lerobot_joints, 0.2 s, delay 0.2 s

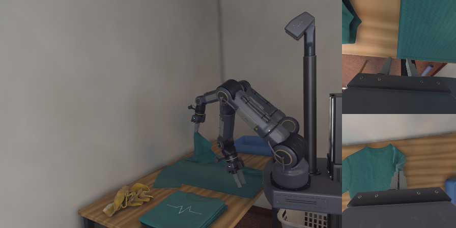R joints -1 47 -35 54 6 58 -7, 649 -430 997, 28 -13 -95, -29 -96 5, 2. L joints -26 51 5 114 -20 46 37, 284 28 831, -33 8 -94, -25 -97 0, 40. Torso joints 515. Base. Camera 88 1336 1404, 38 -91 -15, -92 -38 -8
{"right_j1.pos": -1.0, "right_j2.pos": 47.0, "right_j3.pos": -35.1, "right_j4.pos": 54.1, "right_j5.pos": 6.0, "right_j6.pos": 58.4, "right_j7.pos": -7.4, "right_grip.pos": 2, "left_j1.pos": -26.0, "left_j2.pos": 51.2, "left_j3.pos": 4.9, "left_j4.pos": 114.3, "left_j5.pos": -19.9, "left_j6.pos": 46.3, "left_j7.pos": 37.3, "left_grip.pos": 36, "t1.pos": 515.4, "forward.pos": 0.0, "left.pos": 0.0, "turn_left.pos": 0.0}

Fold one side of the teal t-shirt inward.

{"right_j1.pos": -3.7, "right_j2.pos": 50.2, "right_j3.pos": -35.5, "right_j4.pos": 52.6, "right_j5.pos": 5.0, "right_j6.pos": 60.8, "right_j7.pos": -15.4, "right_grip.pos": 0, "left_j1.pos": -26.1, "left_j2.pos": 51.1, "left_j3.pos": 5.0, "left_j4.pos": 114.3, "left_j5.pos": -19.8, "left_j6.pos": 46.4, "left_j7.pos": 37.3, "left_grip.pos": 36, "t1.pos": 514.6, "forward.pos": 0.0, "left.pos": -0.2, "turn_left.pos": 0.0}
